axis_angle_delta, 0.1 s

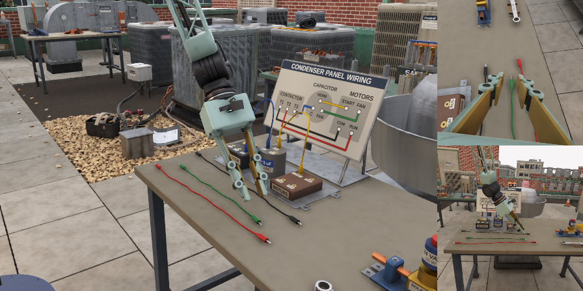R 654 -682 82, -5 -62 -78, -96 23 -12, 32. Base. Camera 105 -1343 535, 52 77 -36, 83 -56 -1

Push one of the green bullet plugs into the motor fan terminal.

position: 0.1 -0.3 -0.7; rotation: -0.52 0.71 0.47 8.4
base: 0.0 0.0 0.0
